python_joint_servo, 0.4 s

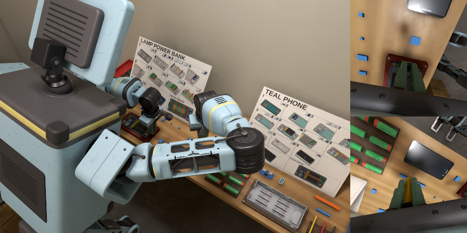R joints 131 57 -124 118 92 -70 -164, 428 -289 138, 1 1 -100, -65 76 0, 13. L joints 81 4 -80 94 60 -100 -4, 391 -50 49, 0 3 -100, -100 -1 0, 8. Torso joints 454. Base. Camera -218 -632 1075, 54 40 -75, 59 -81 -1
right.servo_j([2.294, 0.994, -2.160, 2.055, 1.613, -1.223, -2.854])
right.gripper.move(0.013)
left.servo_j([1.405, 0.070, -1.403, 1.641, 1.041, -1.750, -0.079])
left.gripper.move(0.008)
torso.move(0.454)
base.move(0.000, 0.000, 0.000)

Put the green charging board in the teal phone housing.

right.servo_j([2.294, 0.994, -2.160, 2.055, 1.613, -1.224, -2.853])
right.gripper.move(0.000)
left.servo_j([1.387, 0.133, -1.406, 1.676, 1.032, -1.733, -0.102])
left.gripper.move(0.007)
